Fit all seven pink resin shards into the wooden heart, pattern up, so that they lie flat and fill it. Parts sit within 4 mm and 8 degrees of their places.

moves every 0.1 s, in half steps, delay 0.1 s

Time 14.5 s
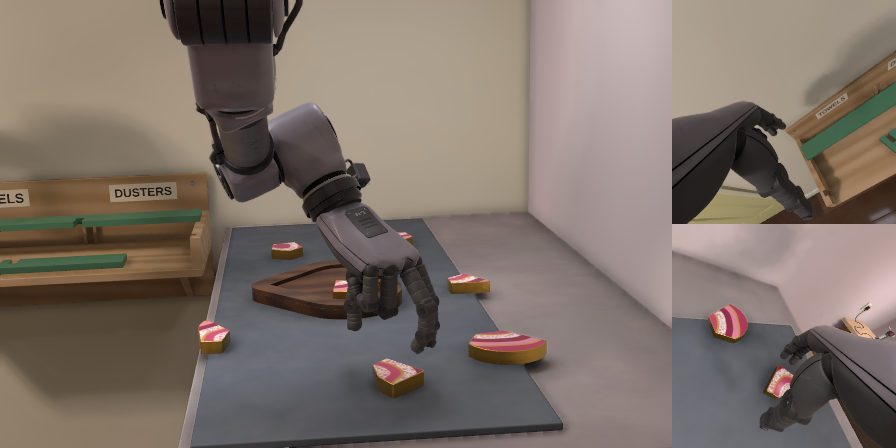C513 R511584481500600501572500430080t515499625i525594625m505594625r489540566l473537559e480491432 L305533622500600500507500400096t515512623i526395624m505394625r484394622l460398603e329503523

R502514485498504499500
hold
hold
hold
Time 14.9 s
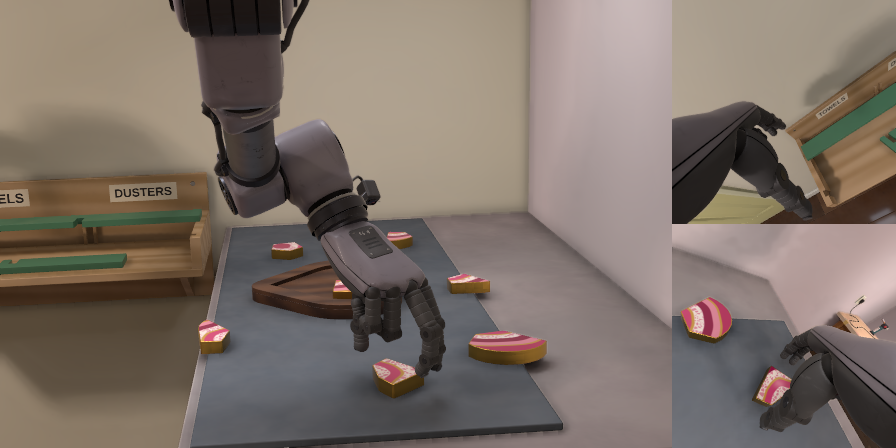C513 R512587478501600500570500428080t515499625i525594625m505594625r489540566l473537559e481491432 L305533622500600500507500400096t515512623i526395624m505394625r484394622l460398603e329503523

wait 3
R500510500t500502500i500497500m500496500
R500520500t500505500i499493500m500493500
R499520502t500509500i499490500m500490500
R499516502t500510500i499490500m500490500
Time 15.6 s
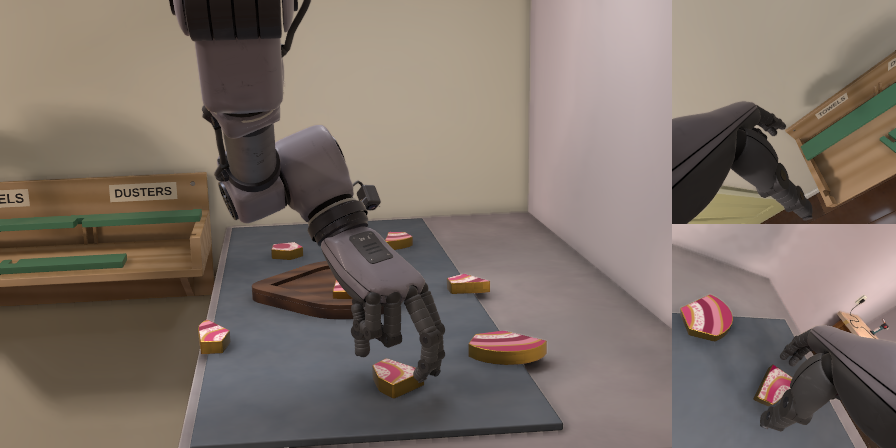C513 R512589478501600500570499428074t515501625i524590625m505590625r489540566l473537559e481492433 L305533622500600500507500400096t515512623i526395624m505394625r484394622l460398603e329503523

R500510500t500510500i499490500m500489500
R500506500t500509500i499490500m500490500
Rt500509500i500495500m500495500
Rt500500499i500499500m500499500
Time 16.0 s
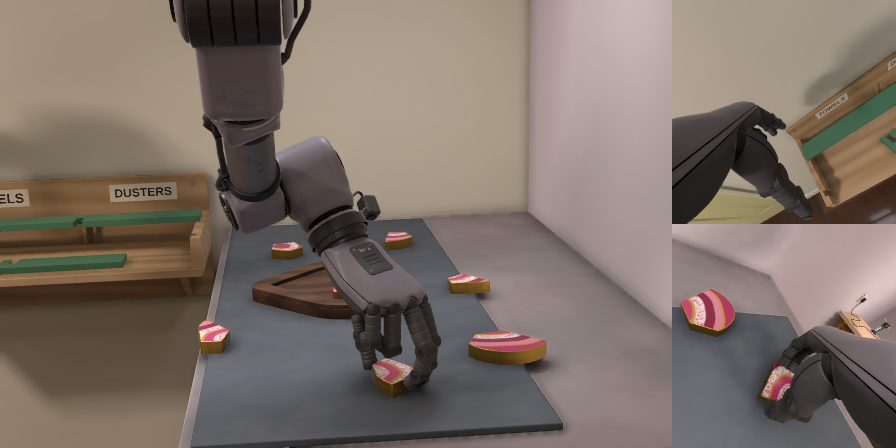C513 R512591479501600500570499428051t515512625i523578626m505578625r489540566l473537559e480494435 L305533622500600500507500400096t515512623i526395624m505394625r484394622l460398603e329503523

Rt501504499i500498499m500498499r500501499l500500499
Rt501506499i500497499m500496499r500500497l500500497
Rt501508500i500496500m500495499
Rt500508500i500496500r500500497l500500498
Rr500500497l500500498
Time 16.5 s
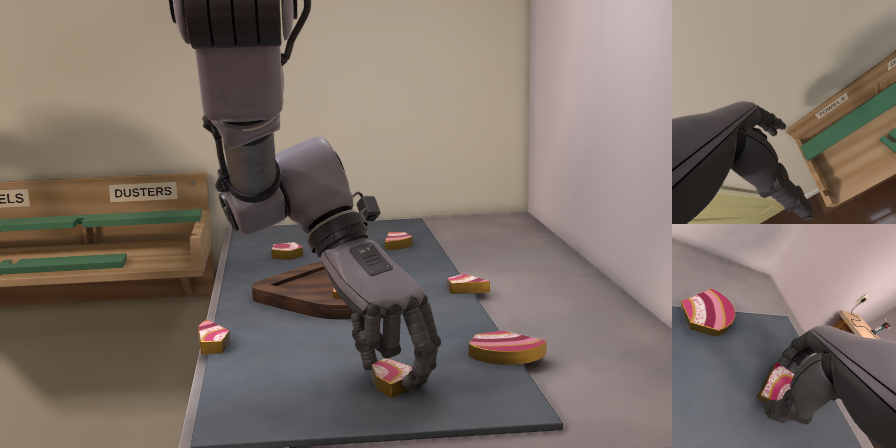C513 R512592479501600500570499428050t515512624i523577625m505577625r489540563l473537556e480494435 L305533622500600500507500400096t515512623i526395624m505394625r484394622l460398603e329503523

Rr500500497l500500498
Rr500500497l500500498
hold
R500498500
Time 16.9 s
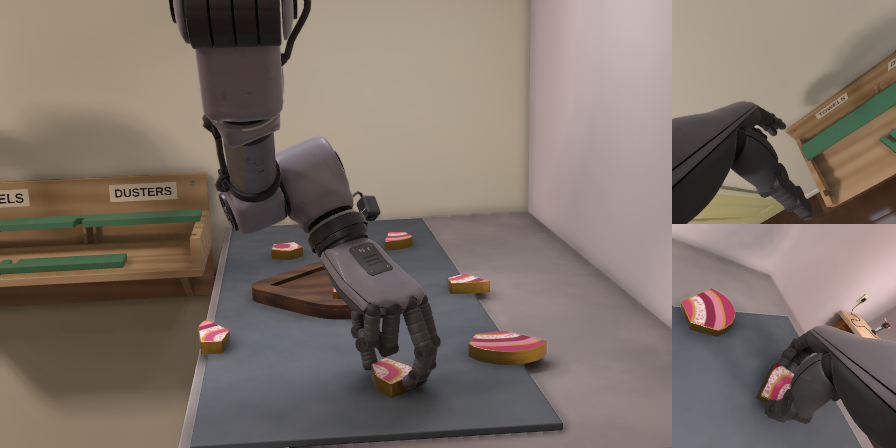C513 R512591479501600500570500428050t515512625i523577625m505577625r489540559l473537554e480494435 L305533622500600500507500400096t515512623i526395624m505394625r484394622l460398603e329503523

R500486500r500501499l500501499
R500472500
R503460507500494500500
R504458517500486500500r500501499l500501499
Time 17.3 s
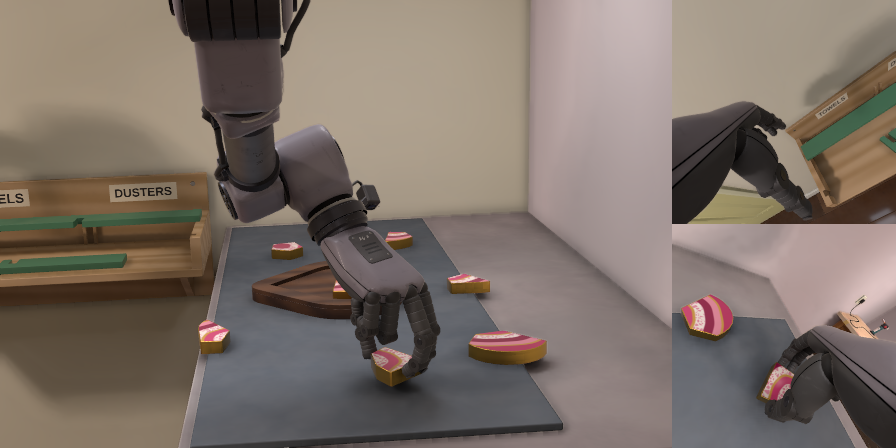C513 R512587479500600500570500429050t515512625i523577625m505577625r488541558l473538553e480492433 L305533622500600500507500400096t515512623i526395624m505394625r484394622l460398603e329503523

R506468528500472500500
R508480540500462500500
R508490550500452500500
R510498556502446501500
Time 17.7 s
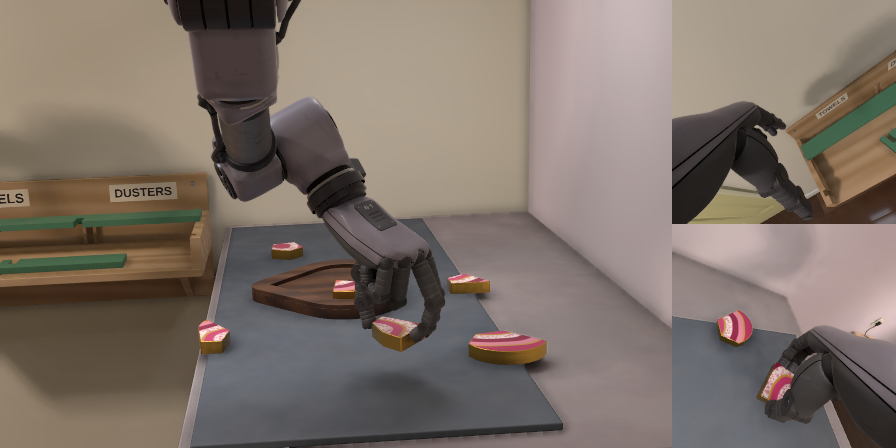C513 R513581487500600500587500451050t515512625i523577625m505577625r488542557l472539552e480490431 L305533622500600500507500400096t515512623i526395624m505394625r484394622l460398603e329503523

R507500556502444501500
R505500555500444500500
R503500554500444500500
R502500553503444499500
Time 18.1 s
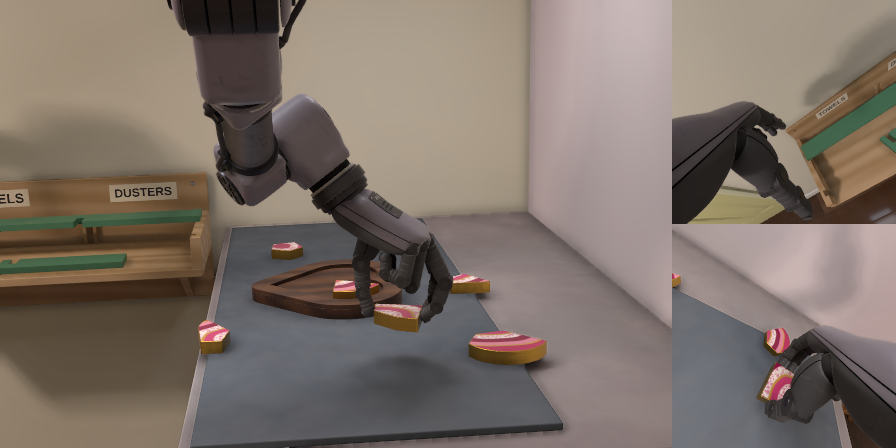C513 R514581498500600499599500486050t515512625i523577625m505577625r488542557l472539552e480491432 L305533622500600500507500400096t515512623i526395624m505394625r484394622l460398603e329503523

R497500553503442499500
R496500552500444500500
R494498551500444500500
R491498551502442501500
